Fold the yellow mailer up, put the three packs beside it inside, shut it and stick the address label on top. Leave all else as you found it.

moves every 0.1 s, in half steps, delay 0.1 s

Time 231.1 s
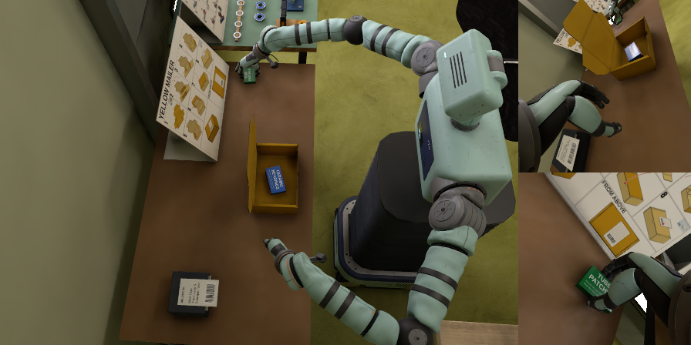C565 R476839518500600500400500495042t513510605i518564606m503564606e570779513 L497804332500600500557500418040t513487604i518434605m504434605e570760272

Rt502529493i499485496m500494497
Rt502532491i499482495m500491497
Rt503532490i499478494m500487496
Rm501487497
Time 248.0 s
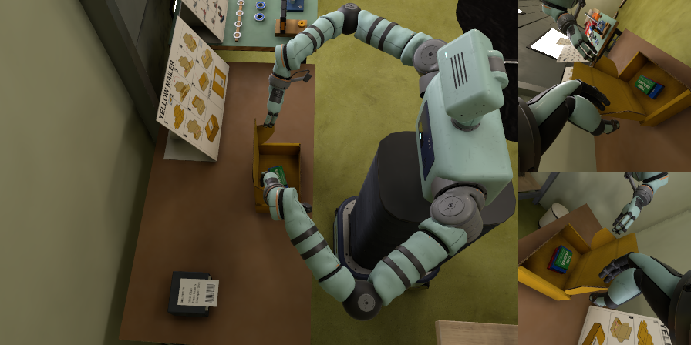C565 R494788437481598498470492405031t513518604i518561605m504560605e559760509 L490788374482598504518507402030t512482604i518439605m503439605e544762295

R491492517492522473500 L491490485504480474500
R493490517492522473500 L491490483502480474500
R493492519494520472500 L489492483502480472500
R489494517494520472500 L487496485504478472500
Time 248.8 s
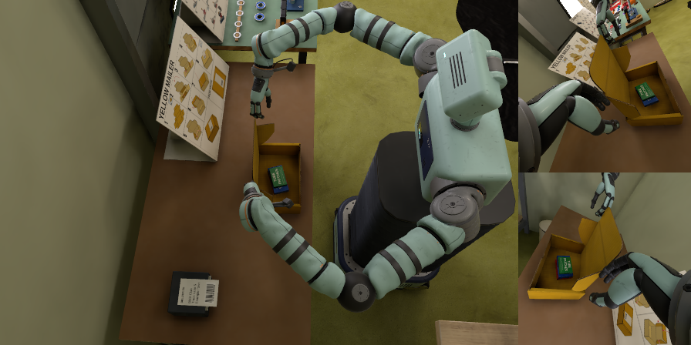C565 R489787443522597486440502420031t513518604i518561605m504560605e555756505 L485787368524597511549498413030t513482604i518439605m503439605e541757299

R484502507486524479500 L484502495510476477500
R482506503487524481500 L482506499512474479500
R480508499487524481500 L480508503510474479500
R480510497486524479500 L478510504510476479500
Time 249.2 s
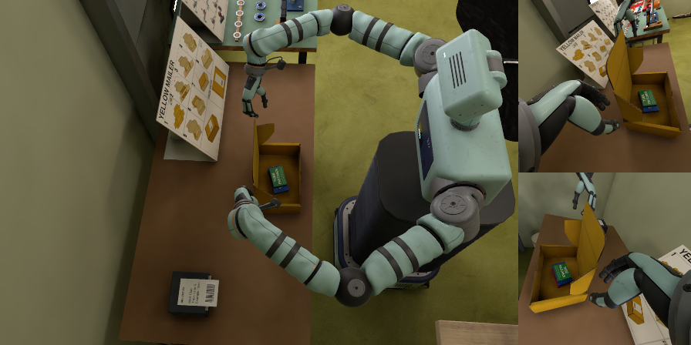C565 R486788444534590472427506432031t513518604i518561605m504560605e553757502 L481788368538589524564494423030t513482604i518439605m503439605e539758302

R480510499486526479500 L478510504510476479500
R480510499487526481500 L480510503510474477500
R480510497487524481500 L482510505510474479500
R480510497487524481500 L480510505510476479500
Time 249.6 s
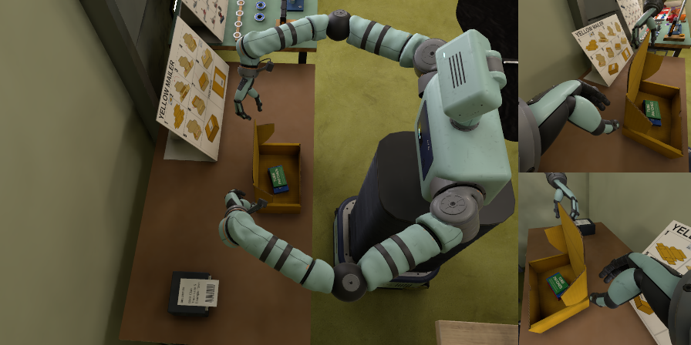C565 R480791443541579455417513446031t513518604i518561605m504560605e551760499 L475791370547579539576487436030t513482604i518439605m503439605e538761305

R482508497487524481500 L482508503510478479500
R490504501491514489500 L490504503507486489500
R500500500498504498500
L504496500500498500500
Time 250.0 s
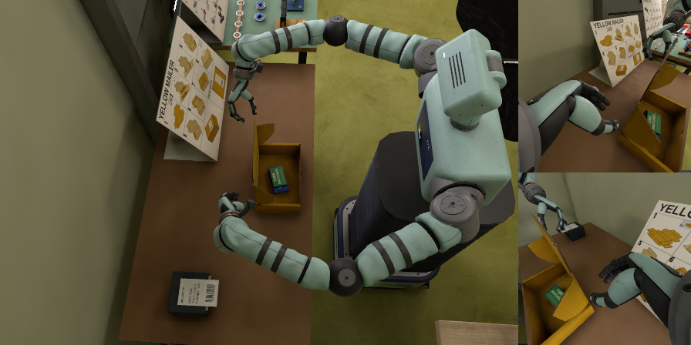C565 R477793443543570443412519456031t513518604i518561605m504560605e550761497 L472792371550571550582481445030t513482604i518439605m503439605e537762307

hold
hold
R525510488498498502500 L531508512502500504500
R544522477498494504500 L558520524
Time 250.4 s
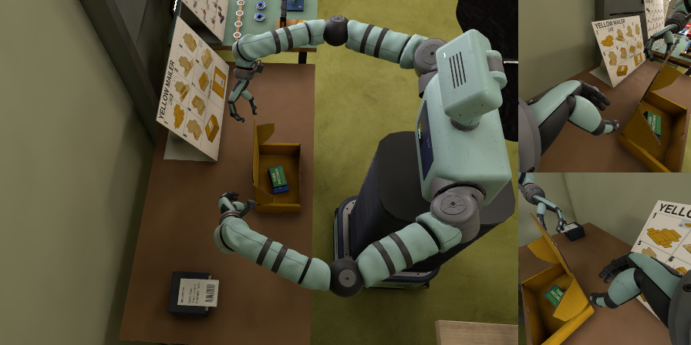C565 R478793442542571444412518456031t513518604i518561605m504560605e551762499 L473792371549571551582482446030t513482604i518439605m503439605e538763304

R542524475 L554524526502500502500
R528522476e506510506 L536524523
R515514481 L519516519
R509504485 L509506515500500500500
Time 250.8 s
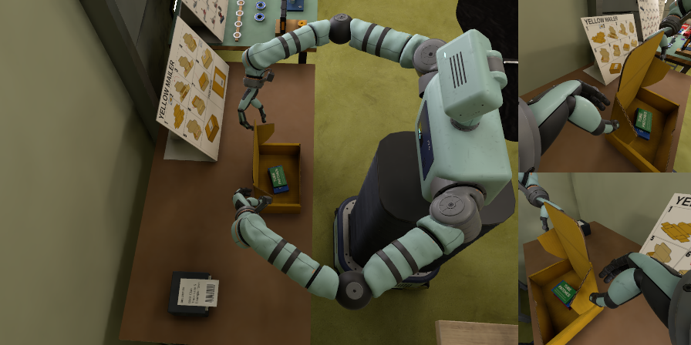C565 R485799437543571444413516454031t513518604i518561605m504560605e554765502 L482798377548571552582484446030t513482604i518439605m503439605e542767300

R509498485498502500500 L507500514500498500500
R511496485 L511496513500496500500
R511496487500504500500 L513496513500496500500
R509496487500506500500t500501500 L509496511500494500500
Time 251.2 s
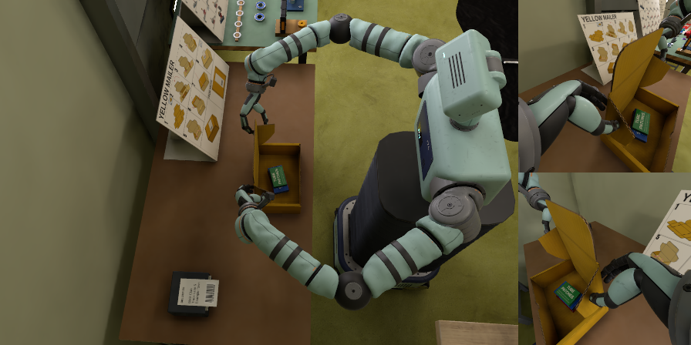C565 R486799433542571443412516455031t513517604i518561605m504560605e554765503 L484799380547571552583483447030t512482604i518439605m503439605e542767300

R507496487500506500500i499499500 L507496512500494500500
R505498488500506500500 L505496512500494500500
R505496488500504500500 L505496514500496500500t502499500
R503496488500504500500 L503496514500496500500
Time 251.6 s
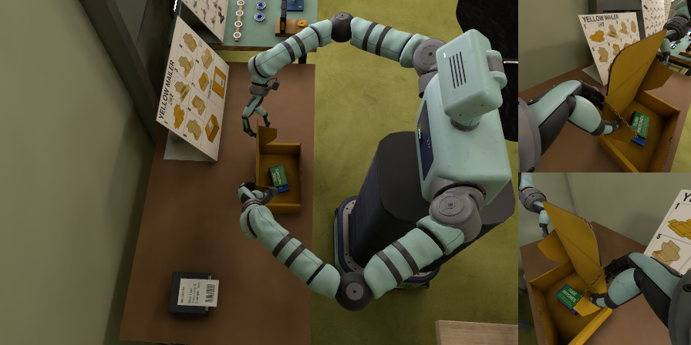C565 R487799431539571442410516459031t512517604i517561605m504560605e555764503 L484799382545571554586483451031t511483604i518439605m503439605e542766300

R501496486500506500500t501502500 L501498514500494502500
R501498486500506502500t502501500i501500500m500498500 L501498514500494502500t502500500i500502500m500503500e494494506
R501498490498508502500t501500500m500496500 L501496510502494502500i500504500m500505500
R502496496496510502500m500496500 L500494506504492502500t501500500i500504500m500505500
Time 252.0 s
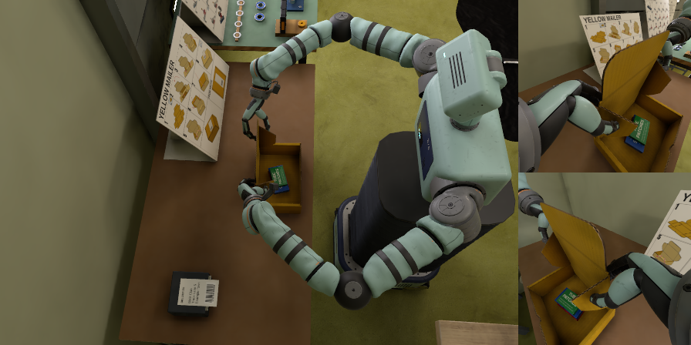C565 R487799428536571440408516463030t511517604i518561605m504559605e555764503 L484799385542571556588484454030t511483604i518440605m503441605e541765300

R502496498496510502500i500501500m500495500 L502496504504490502500i500504500m500505500
R502496496496510502500m500495500 L502496502504490502500i500504500m500505500
R502496496496510504500m499500500 L502496502504490502500i500504500m500505500
R500494496496510504500t503513498i500493499m500498499 L502496502504488504500t502499500i500505500m500505500
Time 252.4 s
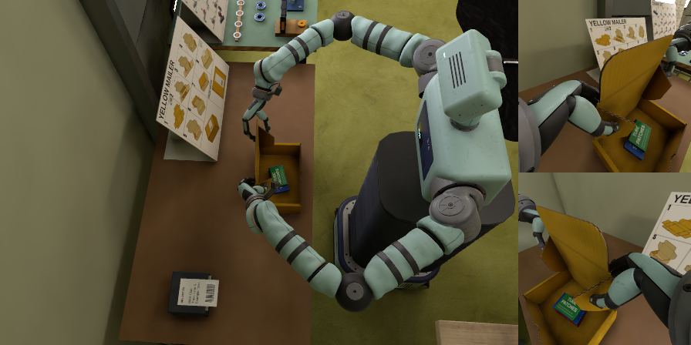C565 R486799427530570435406513470030t511516604i518561605m504554605e556764505 L484799386537570561591486460026t511484604i518445605m503447605e542765298

R500494496496510502500t504524494i499485496m500495497 L502494502504488504500t502494499i500502499m500501499
R502496496496512502500t505531489i499481494m501491496 L502496502504490502500t503481496i500508497m500504498
R502496496496512502500t503520493i500487496 L502498502504490502500t504471491i499514494m501507496
R500496498496510502500t500511496i500489497m500492498 L500496502504490502500t504471490i499517493m501509496
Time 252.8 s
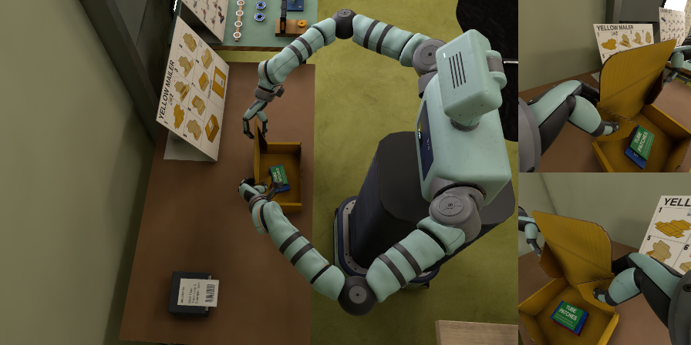C565 R485798426523569431403510478003t514534600i517550602m504549602e558764507 L483798386531569566594489468016t512478603i518448604m503450605e544765296

Rt499505499i500492498m500493499 L502496500502494502500t502481493i499516494m500510496
Rt499508498i499491498 Lt500491497i500511496m500507498
Rt499508497i500494498 Lt499492498i500510497
Rt499513495i500491497m500493498 Lt499489496i500510496m501506498
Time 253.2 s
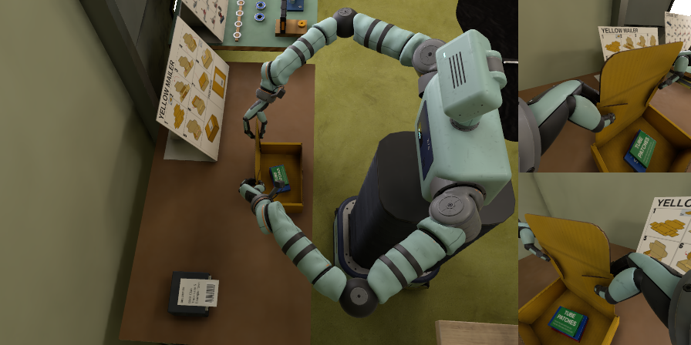C565 R485798426520568429402509481003t514532602i517548603m504547603e558763507 L483798387527568568595491471002t513470602i517455603m504455603e544765295

Rt499512496i500492497m500494498 L502496500t499487495i499511496m500506498
Rt499515494i499490496m500493497
Rt499509497i500494498m500495498 Lt500489496i500508497m500505498
R504498502502496500500t500503499i500498499m500498499 L504496498498504498500t500496499i501503499m500501499
R506498502504490498500t500499500i501501500m500501500 L506496496496508498500t500501500i501499500m501499500
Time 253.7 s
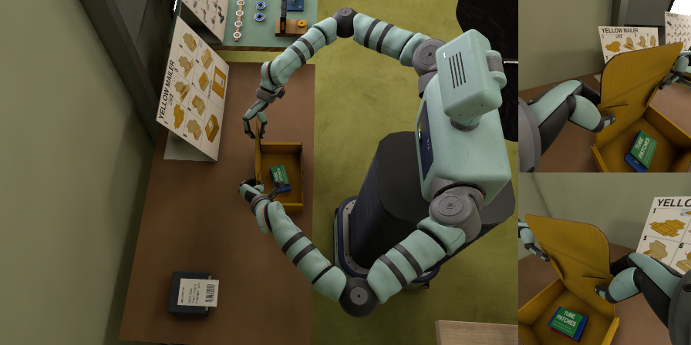C565 R485798426521568430402509480003t513532603i518547604m503546604e558764507 L483798387528568568595490471002t513471603i517455604m503456604e544765296

R504498504504490496500t500499500i500501500m500501500 L506496496496510498500t500501500i500498500m500498500
R504498504504490498500t500498500i500502500m500502500 L506496496496510496500t500501499i500498499m500498499
R504498504504488498500t500499499m500502499 L506498498496510496500t500501499i500499499m500498499
R506496504504488498500t499496500i500505500m500507500 L506498498496510498500t500504500i500495500m501493500
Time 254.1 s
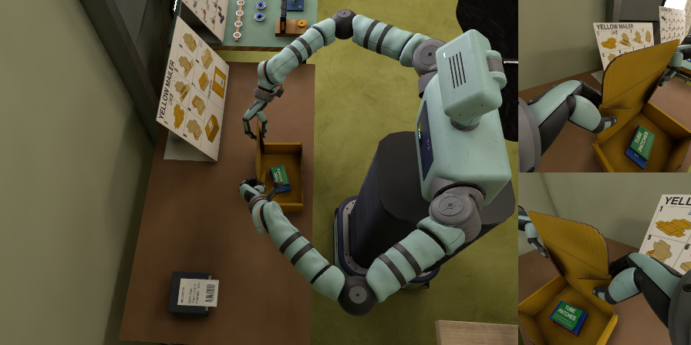C565 R486799427528570434405512473011t514527604i518551604m503550605e556764505 L484798386534569563592487464011t513475603i517451604m504453604e543765297

R506496504504490498500t499492500i500510500m501511500 L506498496496510498500t500508501i500490501m501488501
R504498504504490496500t499491501i500511501m501512501 L506498498496510498500t500508501i500489501m500487501
R504498502504488496500t500491501i499509501m500506501 L506498500496508496500t500507501i500491501m499493501
R504498504502488498500i500501501m500501501 L506498496498508496500t501505500i500497500
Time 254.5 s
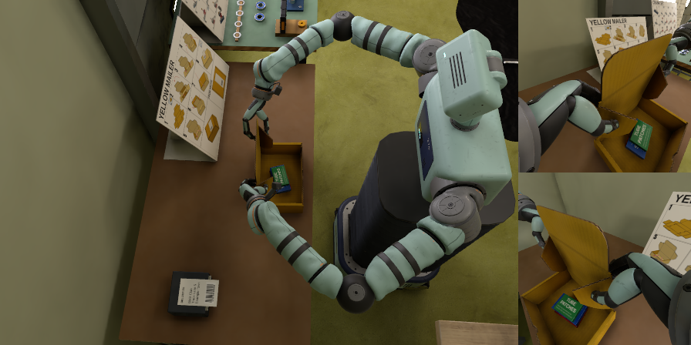C565 R487799428535571439408516465031t512518604i518562605m504561605e555764503 L485799385540571558589484458031t512484604i518440605m504440605e542765299

R505498514502486500500t500496500i500497500 L503496486498512498500t501503500
R504498522502484500500m500499500 L502496478498516500500i500502500
R502496522500484500500t500502500 L501496480500518500500t500498500i500501500
R497492520500484500500t500504500 L496494478500518500500t500496500i500502500m500501500
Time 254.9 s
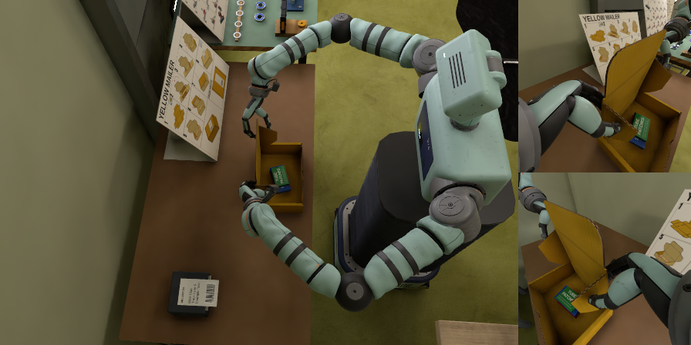C565 R487799432542571444412517455035t512514604i518561605m504561606e554765502 L485799381547571553584483449035t513487604i518439605m503439605e542766299

R484468533500488500500 L487472461500512500500t500495500i500501500
R473442546502496502500t500502500i500501500m500501500 L480452443498506504500i500502500m500501500
R485438535509504509500 L495464454493510513500t501488498i500508498m500505499
R501446516513510515500 L516488475490518521500t500499500i500501500m500501500
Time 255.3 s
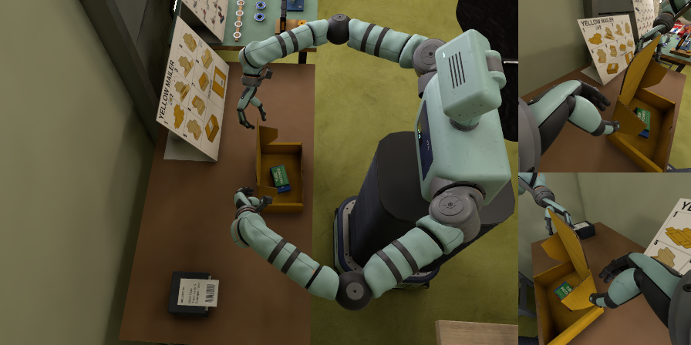C565 R483791440545572447415516450032t512517604i518561605m504561606e552760501 L482793372549573548580484442029t513482604i518441605m503440605e542762298

R508452505518512521500e516456525 L529500486488522525500t500501500i500498500m500499500
R512454499522512522500 L535504487486522527500t499504501
R514454497522514522500 L539506485486522527500i500498501
R516454495520514525500 L539508483488522525500
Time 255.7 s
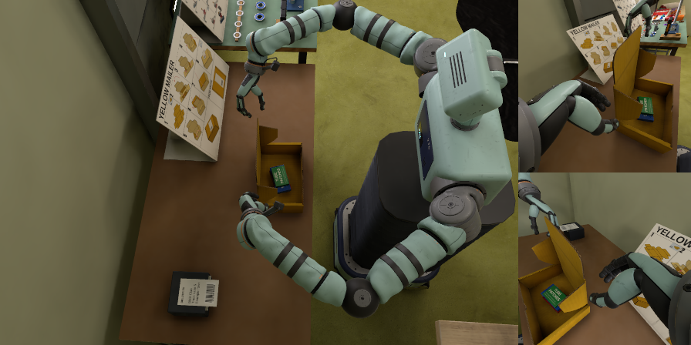C565 R484781441528585456409509460032t512517604i518562605m504562606e557750508 L488794368540586533572493431027t513481604i518441605m503441605e546762292

R516452493520512525500 L537508485488522525500
R515452489520512523500 L539510489486524525500
R512458479520514521500 L538510493488524525500
R510466467521518518500 L536514497490524523500
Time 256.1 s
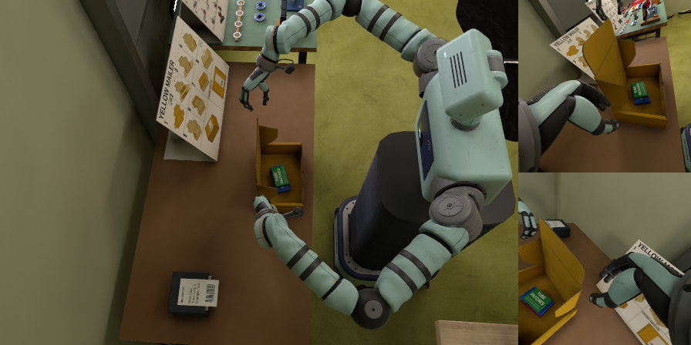C565 R486772439507594468405497470032t512517604i518562605m504562606e560740509 L496797364526595518559499419028t513481604i518441606m503440605e551762287

R506474447521522512500 L537522507491528519500
R503482430521524509500 L537530513493532515500
R498488422521526509500 L534534520495534512500
R498488418521526510500 L532534526495534512500
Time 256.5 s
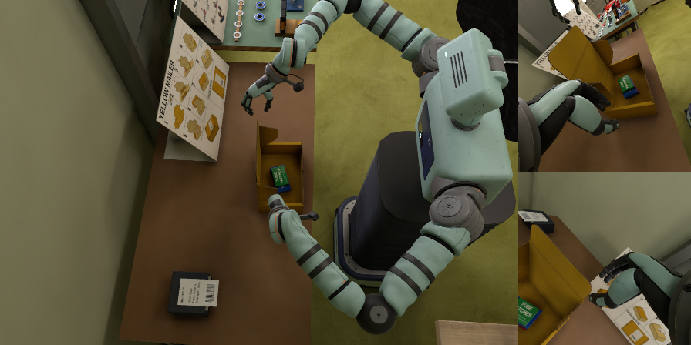C565 R486768427494598484401492486032t512517604i518562605m504562606e552732497 L503803366515599507540501408028t513481604i518441606m503440605e552766287

R500486418521526510500 L530530526495534514500
R500488424519524509500 L526530528495534514500
R502492452512514505500 L521544543495528514500
L516556553497522514500
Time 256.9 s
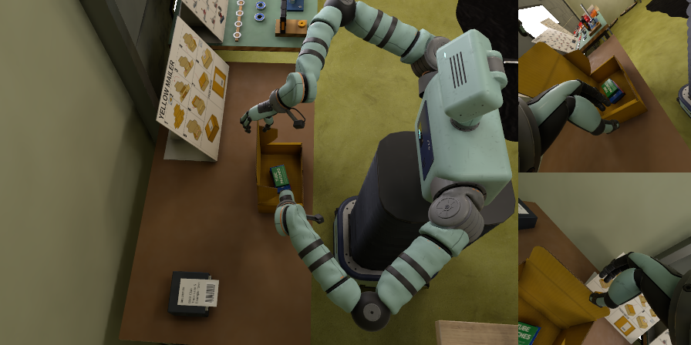C565 R485766410486599500401486502032t512517604i518562605m504562606e545724478 L508811372505600501515500401028t513481604i518441606m503440605e550772291

R502498504 L509536539499512508500
L503510516
L502498502
hold
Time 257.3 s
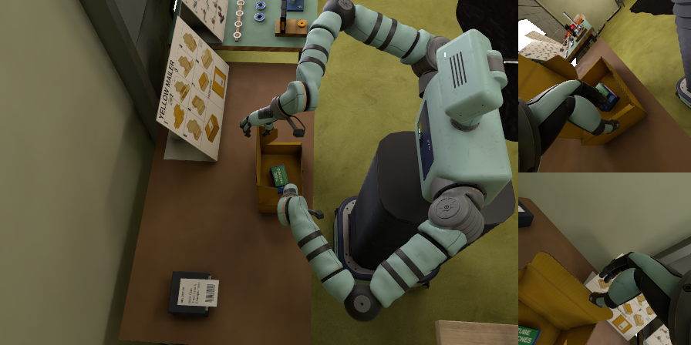C565 R485766410486599501401486503032t512517604i518562605m504562606e545724478 L509819378500600500507500400028t513481604i518441606m503440605e549776294

hold
hold
R506524502500502500500 L502526502
R510548501 L502552500500502500500
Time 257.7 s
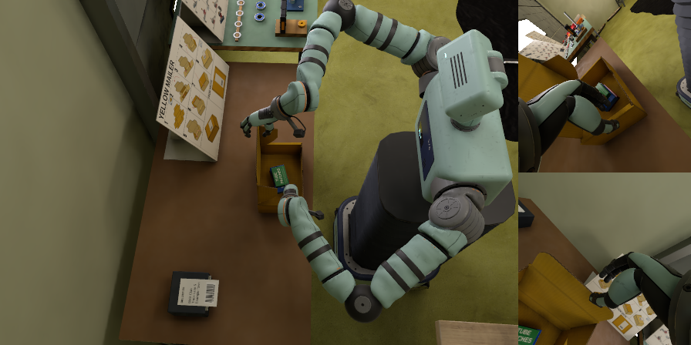C565 R485766410485599501401485503032t512517604i518562605m504562606e545725478 L509819378500600500507500400028t513481604i518441606m503440605e549778295

R508546499 L502552500
R504532500 L504540500
R502516502 L504520500
hold
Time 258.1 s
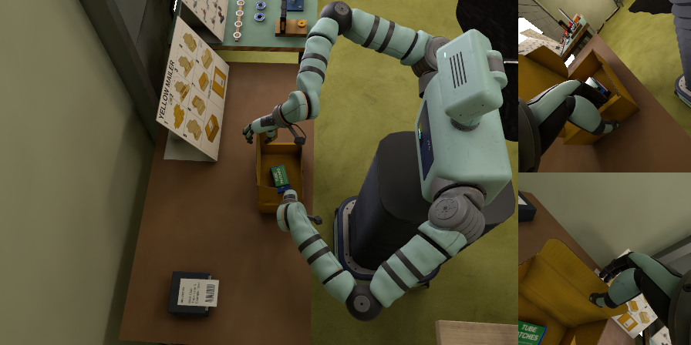C565 R486776410486599501401486504032t512517604i518562605m504562606e543729478 L509830378501600500506500400028t513481604i518441606m503440605e551783295

hold
Rt500502500i500497500m500497500 Lt500497500i500504499m500502500
Rt500505500i500495500m500494500 Lt500495500i500506499m500505500
Lt500495500i500506500
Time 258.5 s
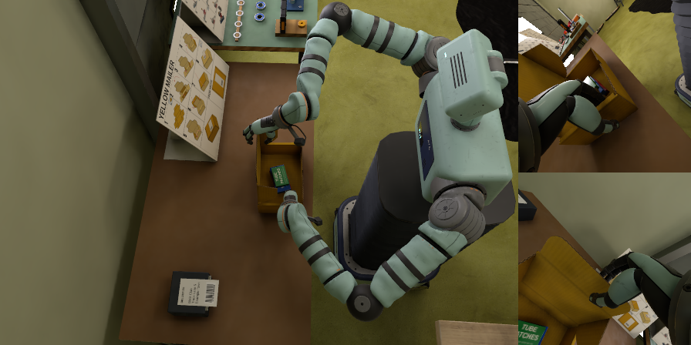C565 R486776410486599501401486504030t513518604i518560605m504560606e543729478 L510830378500600500506500400025t513480604i518443605m503441605e551783295

Rt500504500i500495500m500494500 Lt500495500m500505500
Rt500504500i500495500m500494500 L502498502t500496500i500504500m500505500
Rt500504500i500495500m500494500 Lt500496500i500505500m500505500
Rt500504500i500495500m500494499 Lt500496500i500505500m500505500
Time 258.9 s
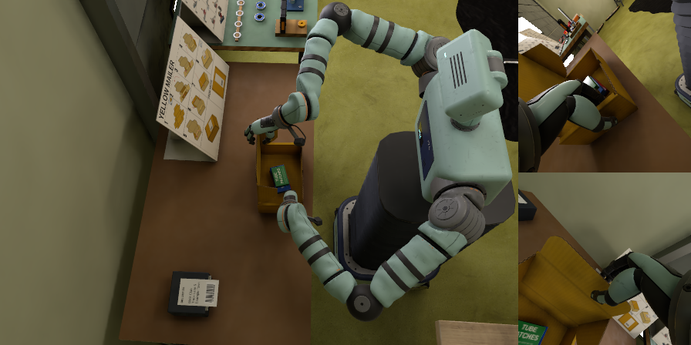C565 R486776410486599501401486504017t513523604i518554605m504553606e543729478 L509830378500600500506500400013t513474604i518449605m503448605e551783296

Rt500504500i500495500m500494499 Lt500496500i500505500m500505500
Rt500504500i500495500m500494500 Lt500496500i500501500m500499500
Rt500504500i500495500m500495500 Lt500496499i500504499m500502499
Rt500504500i500495500m500495500 Lt502484494i499511495m500506497
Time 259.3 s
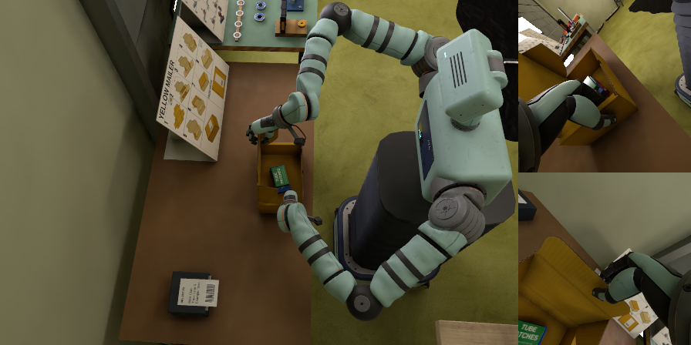C565 R486776410486599501401486504006t513528604i518548606m504546606e543729478 L509830378500600500506500400008t513472605i518452606m503450606e551783296

Rt500505500i500494500 Lt503475488i499518491m501511495
R506498500498500502500t500505500m500499500 Lt504472486i499520490m501511495
R516500501499500514500t501510497i499493497m500496498 Lm501511495
R526502500502500528500t503520490i498487493m500492495 L502498500
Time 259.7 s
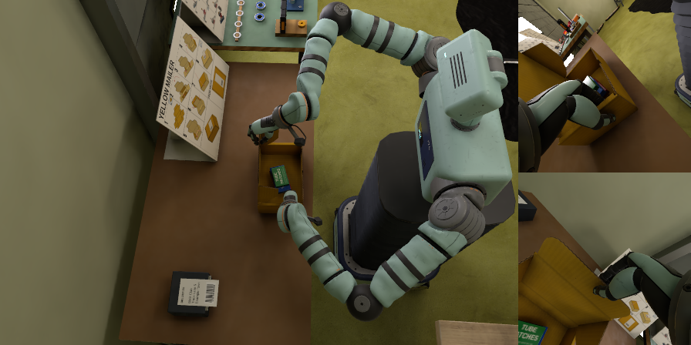C565 R486776410483599501401483504000t513531605i518544606m504544606e544729479 L509831378500600500506500400004t512469604i516454605m504452605e551783296

R530504500503500534500t504528484i498482489m501489493
R528504502501500536500t504527485 L502500500
R524506502501500536500t504527486i501481490m502488494e496512496
R520508501501500536500e493514492 Le496496500
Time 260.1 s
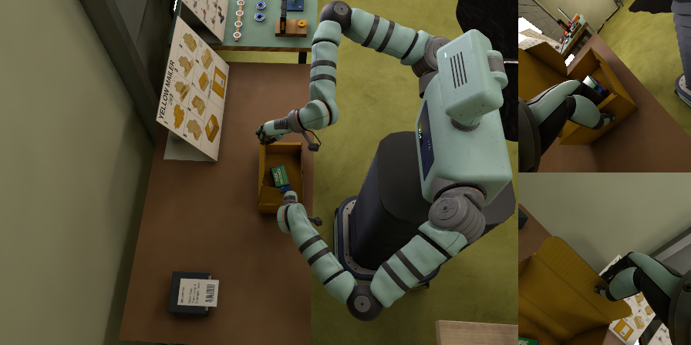C565 R491777409458591502409458503000t513533603i517543605m501543605e544731480 L509831378500600500506500400004t513469604i517453605m504452605e551784295

R516510501502500534500
R514512501503500534500 L502500502
R514516499501500534500
R510520499501500534500t503525487m498487492
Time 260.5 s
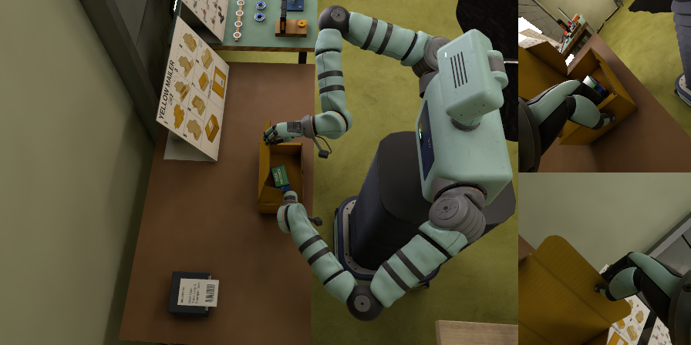C565 R494778409435576503424435502000t513534603i517544605m506543606e542736478 L509831378500600500506500400004t512469604i517454605m504452605e551783296

R510528501503502536500e488582495
R512536501503502534500t502519491i499484492m498488493e492602499
R516548499502500522500t501506498i500494498m500496498e500598500
R516556497501500510500t500498501i500499500m500499500e504584500
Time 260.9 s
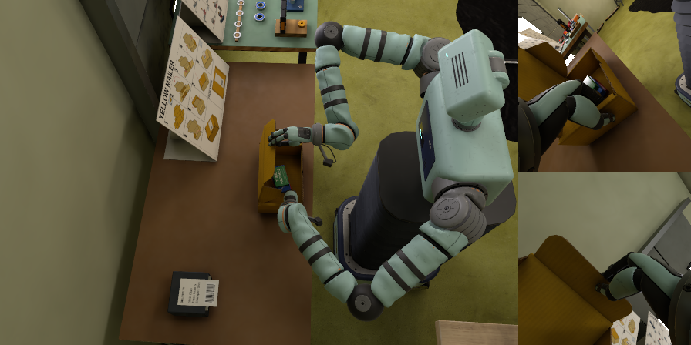C565 R497782409418557503443418502000t513535603i518545606m506545606e540755478 L510831378500600500507500400004t512469604i517454605m504452605e551783296

R514556497500500506500t500498500i499501500m500501500e508576497
R510552497500500506500t500499499i499502500e512568499
R504548498t500500499i500501499m501500499e512554499
R498540498t500499499i500506499m500502498e510538499
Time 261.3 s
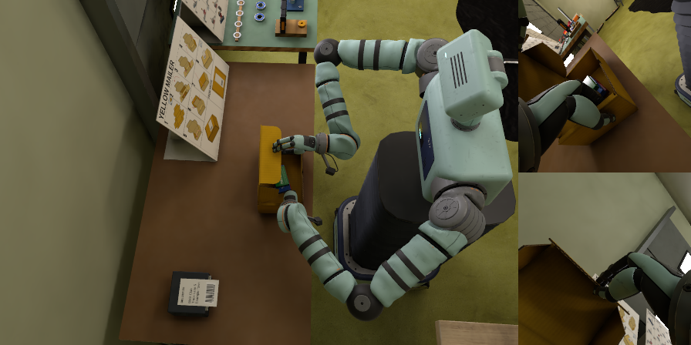C565 R500792409415552503448415502010t513527604i517549606m507552608e543770478 L509831378500600500506500400004t512469604i517454605m504452605e551782296

R498526498t500494499i500511499m499505497
R498510500t500493500i500510499m498503497
Rt500494500i501505500m496501497
Rt500499500i501500500m497498497
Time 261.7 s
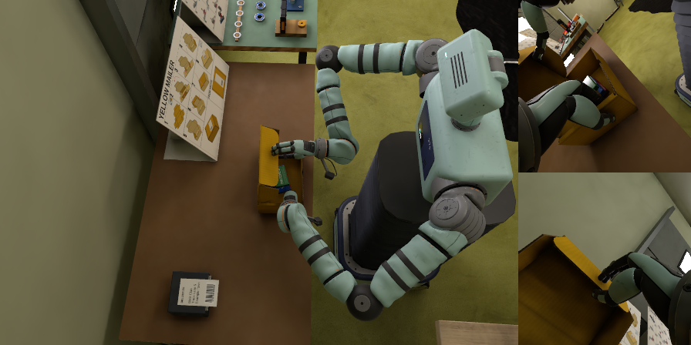C565 R500796408415552503448415502026t512521604i517558605m506561606e543772478 L509831378500600500506500400004t512469604i517454605m504452605e551782296

Rm497496498
Rt500502501i500497500m498496499
hold
R498502502i500497500m499496500
